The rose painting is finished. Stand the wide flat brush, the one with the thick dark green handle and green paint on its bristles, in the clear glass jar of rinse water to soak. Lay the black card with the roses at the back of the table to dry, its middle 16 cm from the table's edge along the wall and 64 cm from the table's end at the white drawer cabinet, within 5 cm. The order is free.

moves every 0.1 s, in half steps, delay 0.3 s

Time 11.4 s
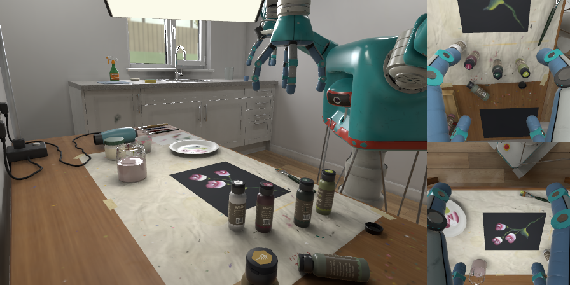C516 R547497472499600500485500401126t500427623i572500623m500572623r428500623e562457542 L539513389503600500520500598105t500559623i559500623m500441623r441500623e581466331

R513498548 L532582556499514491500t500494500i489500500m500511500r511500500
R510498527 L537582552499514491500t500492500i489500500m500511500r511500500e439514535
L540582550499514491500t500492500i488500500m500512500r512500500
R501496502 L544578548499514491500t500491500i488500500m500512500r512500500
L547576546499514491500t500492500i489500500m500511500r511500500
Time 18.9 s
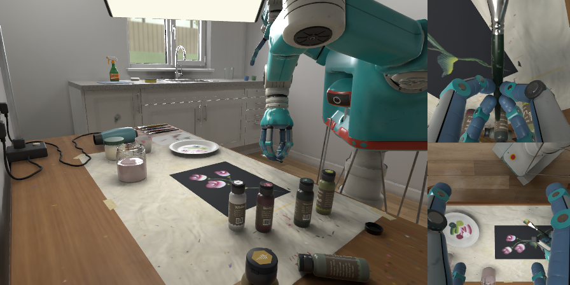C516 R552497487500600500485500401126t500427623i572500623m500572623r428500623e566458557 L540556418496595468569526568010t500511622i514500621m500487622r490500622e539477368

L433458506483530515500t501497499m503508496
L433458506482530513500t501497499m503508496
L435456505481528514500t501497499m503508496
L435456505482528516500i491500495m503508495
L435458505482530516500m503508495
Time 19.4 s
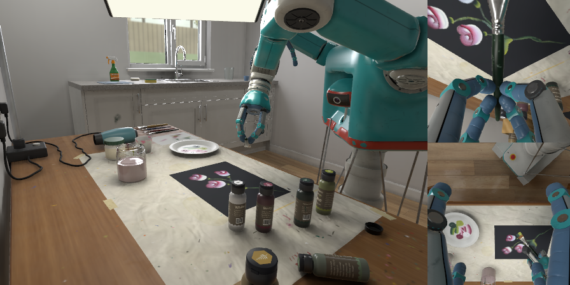C516 R552497487500600500485500401126t500427623i572500623m500572623r428500623e566458557 L520545420473586457580545540011t500511622i514500621m500487622r490500622e539470375

L435456505481530514500m503508495
L435456505481530514500t501496498m503508496e506476513
L435458505482530516500t501496498m503508496r503499498
L432460504482528516500t501496498m503508496
L428462504482528513500m503508496
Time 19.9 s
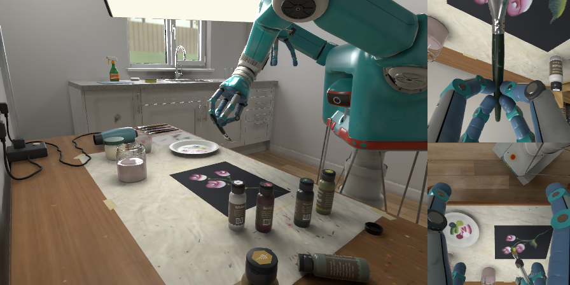C516 R552497487500600500485500401126t500427623i572500623m500572623r428500623e566458557 L501533421450572453579560508011t500511623i514500621m500487622r490500622e539465380

L422470506482530513500t501497498m503508496r503499499
L414474506482530516500i490499495m503508496r503499499
L407482505483528515500t501496498i490499494m503509495r504499498
L400486505482528513500t501495498i489499494m504510495r505499498
L397490504482528513500t501494498i487499493m504511494r507499497
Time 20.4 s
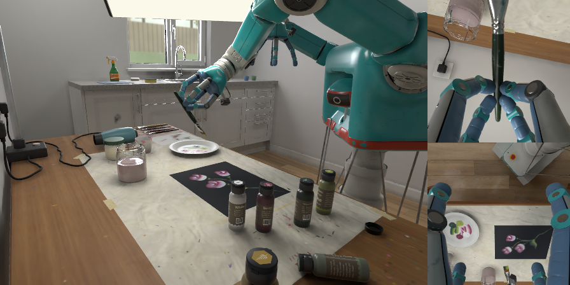C516 R552497487500600500485500401126t500427623i572500623m500572623r428500623e566458557 L478524422428556459568569476011t500511622i514500621m500487622r490500622e540463382

L397490504483530515500t501494497i487499492m504512493
L400490505483530515500t501494497i488499493m504512494r507499497
L404492505482528513500t501494497i489499494m504512494r507499497
L418492503486522511500t501495497i489499493m504512493r507499496
L438494503491518508500t501495497i489499493m504512493r507499496
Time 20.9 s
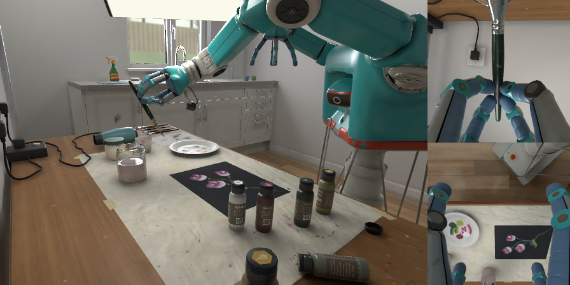C516 R552497487500600500485500401126t500427623i572500623m500572623r428500623e566458557 L452521424414541471551570450010t500511622i514500621m500487622r490500622e537468385

L463494501494512506500t501495497i488499493m504512493r507499496
L481496500498506504500t501495498i488499493m504512494r507499497
Lt501497499i492499496m504508496r503499499
L498498501t501497499m504508496r503499499
Lt501497499m504508496r503499499
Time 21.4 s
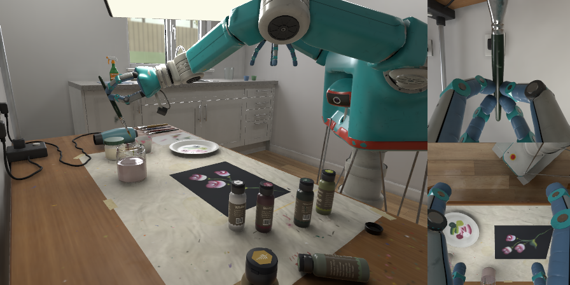C516 R552497487500600500485500401126t500427623i572500623m500572623r428500623e566458557 L433520425407531482535568435010t500511622i514500621m500487622r490500622e534475390

Li491499495m504508496r503499499
L504498500m504508496r503499499
L506504499m504508496r503499498
L508510498t501496498m504508496r503499498
L511524498t501496498m504508496r503499499
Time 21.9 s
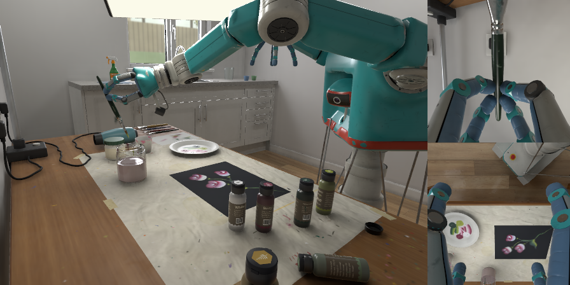C516 R552497487500600500485500401126t500427623i572500623m500572623r428500623e566458557 L433520425407531482535568436011t500511623i514500621m500487622r490500623e534476390

L512536500t501496498m504508496r503499499
L513548502t501497498m504508496r503499499
L514554501t501497498m504508496r503499499
L514556501t501497498m504508496r503499499
L512556500m504508496r503499499
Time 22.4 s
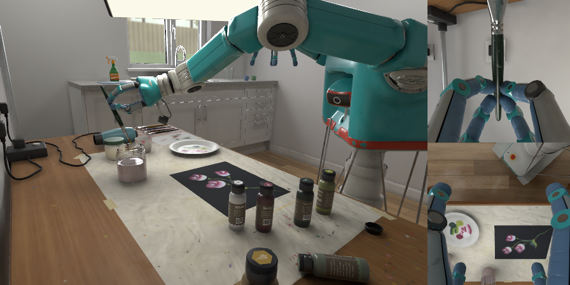C516 R552497487500600500485500401126t500427623i572500623m500572623r428500623e566458557 L435527425407531482535568436010t500511622i514500621m500488622r489500623e534478389

L510550501m504508496r503499499
L508542502t501497499m504508496r503499499
L507532500t501497499m504508496r503499499
L505522501m504508496r503499498
L504512500m504508496r503499498
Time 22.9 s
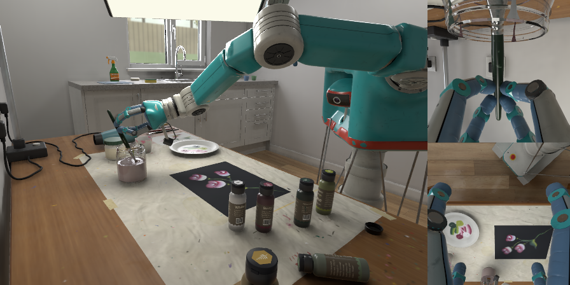C516 R552497487500600500485500401126t500427623i572500623m500572623r428500623e566458557 L438544425407531482535568436010t500511622i514500621m500488622r489500623e532488391

L503504501m504508496r503499498
Lm504508496r503499499
Li493500496m503506497r502499499
Lt500499500i498500499m501502499r501500500
Lt500501500i501500500m500499500r499500500
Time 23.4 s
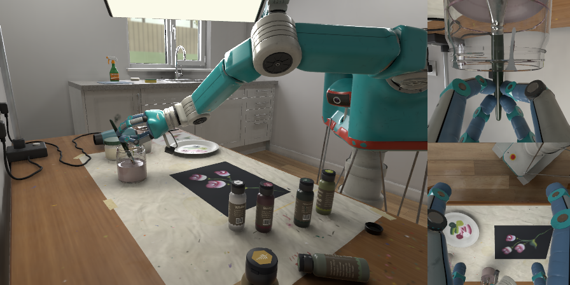C516 R552497487500600500485500401126t500427623i572500623m500572623r428500623e566458557 L439548426407531482535568436010t500511622i514500621m500488622r489500622e532491391

Lt500502500i502500500m500498500r498500500
Lt500504500i503500500m500496500r496500500
L502496499t500509500i509500501m500491501r490500500
Li507500501r490500500
Lt500506501i504500502
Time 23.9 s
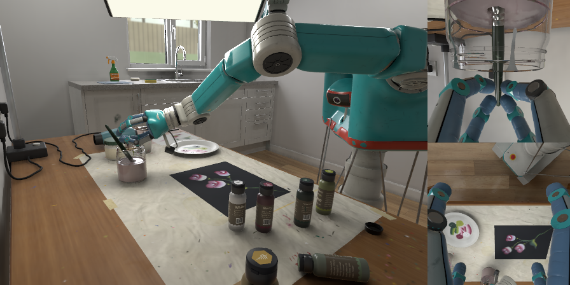C516 R552497487500600500485500401126t500427623i572500623m500572623r428500623e566458557 L439548426407531482535568436014t500514623i515500621m500486622r488500622e532491391

Lt500503500i502500501
Lm500498500r498500501
Lt500501500
hold
hold
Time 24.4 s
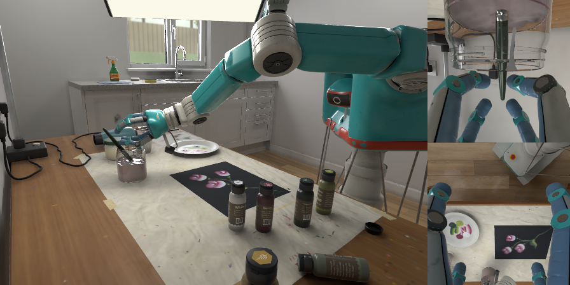C516 R552497487500600500485500401126t500427623i572500623m500572623r428500623e566458557 L439548426407531482535568436031t500522623i522500623m500478623r478500623e532491391

L510492501
L518488503
L532478506
L547472508
L562468509503498501500
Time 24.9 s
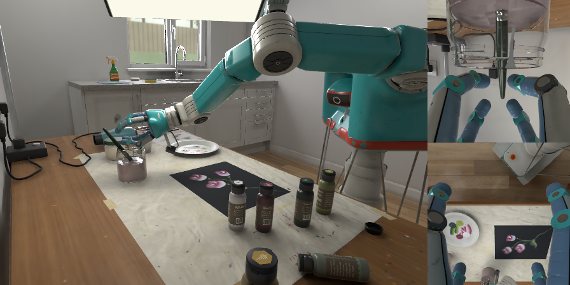C516 R552497487500600500485500401126t500427623i572500623m500572623r428500623e566458557 L440547426407531482535568436032t500523623i522500623m500477623r477500623e532489391

L569468509506496499500t500504500i504500500m500496500r496500500
L567476506511492498500t500513500i513500500m500487500r487500500
L562486502517488497500t500520500i521500500m500479500r479500500e505480490
L553498498524482497500t500525500i526500500m500474500r474500500e503490493
L544506494527478498500t500527500i528500500m500472500r472500500
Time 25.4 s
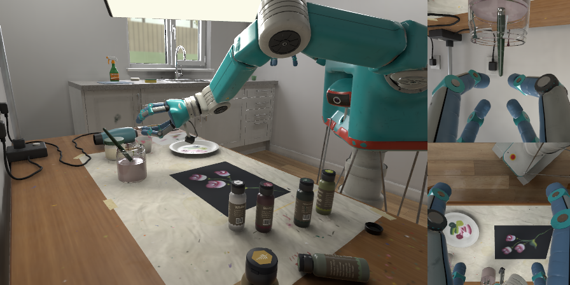C516 R552497487500600500485500401126t500427623i572500623m500572623r428500623e566458557 L457540428407533481537571440040t500527623i526500623m500474623r474500623e534480385

L540512492527478495500t500528500i529500500m500471500r471500500
L541514491529478494500t500521500i524500500m500476500r476500499
L541512491530478496500m500485499
L540512489528478497500t500506499i507500499
L541512491528478497500t500504499
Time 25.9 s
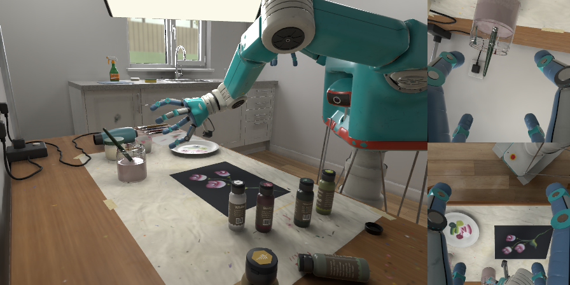C516 R552497487500600500485500401126t500427623i572500623m500572623r428500623e566458557 L469543427414543473550581468120t500567624i566500624m500434624r434500624e534480382

L540512492530478496500t500502500
L539512490530478496500
L540512489530478496500t500499500
L541512491529478494500
L541512491527478495500
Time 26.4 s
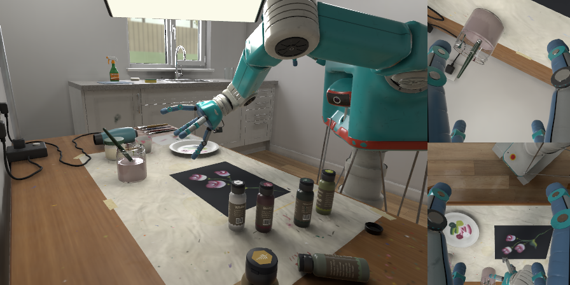C516 R552497487500600500485500401126t500427623i572500623m500572623r428500623e566458557 L480547424422554469556583503126t500574623i573500623m500428623r428500623e535483377

L541512491528478497500
L539512490530476496500
L539512490530478496500
L540512489530478496500
L540512489529478494500
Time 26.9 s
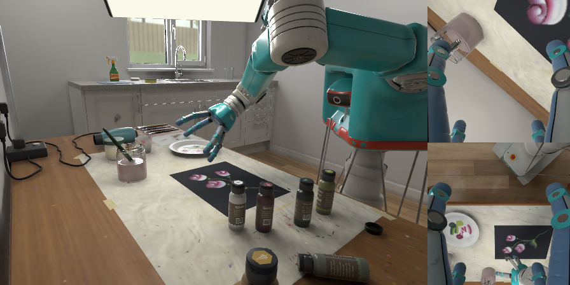C516 R552497487500600500485500401126t500427623i572500623m500572623r428500623e566458557 L492552421431566470555574538126t500573623i573500623m500428623r428500623e537487370

L540512489529478494500
L541514491528478497500
L540514489528478497500
L536510490526480496500
L533508492523484495500
